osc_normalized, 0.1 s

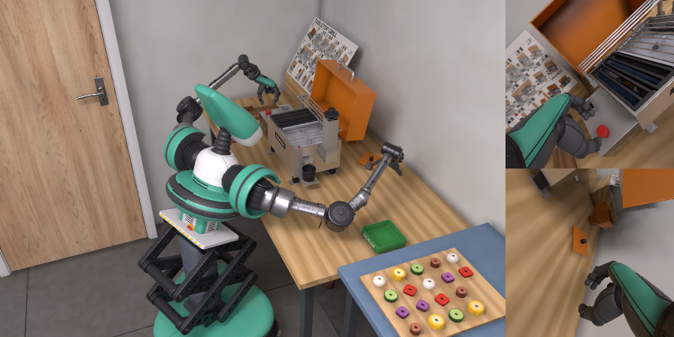R 705 -428 87, 43 -29 -85, 58 81 2, 35, tips 15 22 124, 24 72 125, 6 72 125, -10 40 66, -22 39 60. L 607 219 210, -2 -2 -100, -82 58 1, 41, tips 15 -19 124, 24 -74 126, 7 -75 125, -10 -40 66, -22 -39 60. Base. Camera -807 -1211 1265, 55 60 -58, 72 -69 -4

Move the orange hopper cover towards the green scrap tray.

[-0.001, 0.072, 0.012, 0.067, 0.057, 0.060, 0.27, 0.000, 0.000, 0.000, 0.000, 0.000, 0.000, 0.000, 0.000, 0.000, 0.000, 0.000, 0.000, 0.000, 0.000, 0.000, 0.000, 0.000, 0.000, 0.000, 0.000, 0.000, 0.16, 0.000, 0.000, 0.000, 0.000, 0.000, 0.000, 0.000, 0.000, 0.000, 0.000, 0.000, 0.000, 0.000, 0.000, 0.000, 0.000, 0.000, 0.000]
